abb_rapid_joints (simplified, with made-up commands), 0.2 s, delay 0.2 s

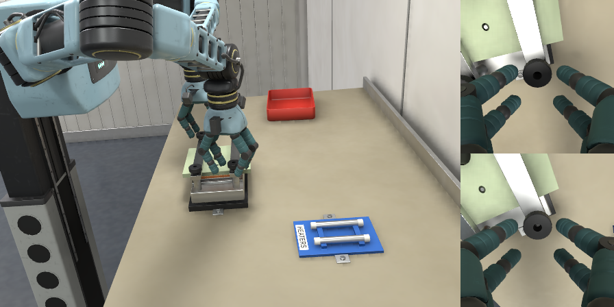R joints 111 42 -124 122 93 -65 96, 387 -145 102, 0 0 -100, 92 -38 0, 37, tips 18 -27 131, 19 27 131, -19 26 131, -19 -26 131. L joints 88 34 -102 129 -100 81 -97, 313 64 100, 0 0 -100, -97 23 0, 37, tips 18 27 131, 19 -27 131, -19 -26 131, -19 26 131. Torso joints 779. Base. Camera 459 -1001 530, -7 90 -42, 99 4 -9
T_ROB_R: MoveAbsJ [110.5,42.5,-124.2,121.6,92.7,-65.2,96.5], v10, fine, tool0;
T_ROB_R: g_MoveTo 37.1;
T_ROB_R: Set_thumb [18.4,-26.7,131.0];
T_ROB_R: Set_index [18.6,26.6,131.2];
T_ROB_R: Set_middle [-18.6,26.4,130.8];
T_ROB_R: Set_ring [-18.6,-26.3,131.0];
T_ROB_L: MoveAbsJ [88.1,33.7,-101.8,128.9,-99.5,81.1,-97.4], v10, fine, tool0;
T_ROB_L: g_MoveTo 37.5;
T_ROB_L: Set_thumb [18.5,26.8,130.6];
T_ROB_L: Set_index [18.6,-26.9,131.2];
T_ROB_L: Set_middle [-18.6,-26.0,130.7];
T_ROB_L: Set_ring [-18.6,26.1,131.0];
Set_torso [778.8];
Set_base [0.0,0.0,0.0];

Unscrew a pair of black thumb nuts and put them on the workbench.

T_ROB_R: MoveAbsJ [111.3,39.5,-124.6,123.1,92.9,-64.1,162.1], v60, fine, tool0;
T_ROB_R: g_MoveTo 26.3;
T_ROB_R: Set_thumb [18.4,-21.7,131.0];
T_ROB_R: Set_index [18.6,21.6,131.2];
T_ROB_R: Set_middle [-18.6,21.4,130.9];
T_ROB_R: Set_ring [-18.6,-21.3,131.0];
T_ROB_L: MoveAbsJ [90.8,30.4,-103.4,124.6,-97.1,78.9,-160.0], v100, fine, tool0;
T_ROB_L: g_MoveTo 24.1;
T_ROB_L: Set_thumb [18.5,20.0,130.6];
T_ROB_L: Set_index [18.6,-21.9,131.2];
T_ROB_L: Set_middle [-18.6,-22.0,130.7];
T_ROB_L: Set_ring [-18.6,21.1,131.0];
Set_base [-0.1,-0.2,0.0];
